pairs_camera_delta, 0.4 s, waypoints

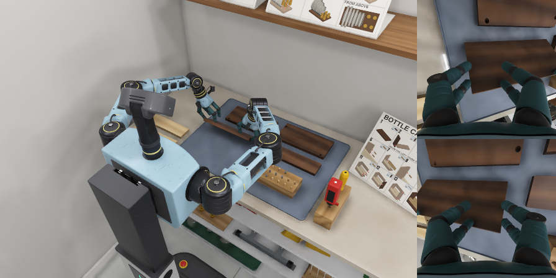R 189 -33 1701, -9 48 87, 81 55 -22, 50, tips 19 -33 131, 19 33 131, -19 35 131, -19 -33 131. L 17 -114 1803, 39 71 59, 71 18 -68, 49, tips 19 33 131, 19 -33 131, -19 -36 131, -19 34 131. Base. Camera 1291, -8 -70 -71

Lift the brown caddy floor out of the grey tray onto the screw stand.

R: position x=-12 y=+9 z=+0 rotation rx=+0.5 ry=-0.3 rz=+0.5 grip=+1 thumb thumb_x=+0 thumb_y=+0 thumb_z=+0 index index_x=+0 index_y=+0 index_z=+0 middle middle_x=+0 middle_y=-33 middle_z=-9 ring ring_x=+0 ring_y=+0 ring_z=+0 | L: position x=-1 y=+14 z=-6 rotation rx=-0.3 ry=+0.3 rz=-0.2 grip=+1 thumb thumb_x=+0 thumb_y=+0 thumb_z=+0 index index_x=+0 index_y=+0 index_z=+0 middle middle_x=+0 middle_y=+33 middle_z=-10 ring ring_x=+0 ring_y=-2 ring_z=+0 | base forward=+0 left=+0 turn_left=+0.0
